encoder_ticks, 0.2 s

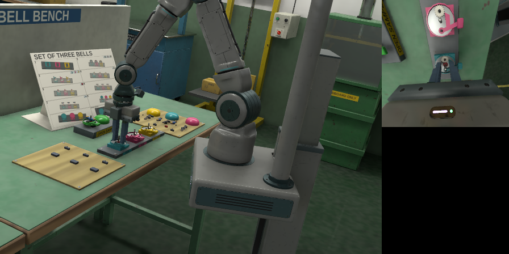R joints 30 25 22 131 -20 28 -57, 423 -69 39, 0 0 -100, -91 42 1, 20. Torso joints 483. Base. Camera 225 1330 595, -2 -95 -32, -99 -3 15
2393,2330,2302,3539,1823,2361,1397,20,483,0,0,2048

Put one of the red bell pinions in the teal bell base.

2393,2330,2302,3538,1823,2361,1397,26,483,0,0,2048
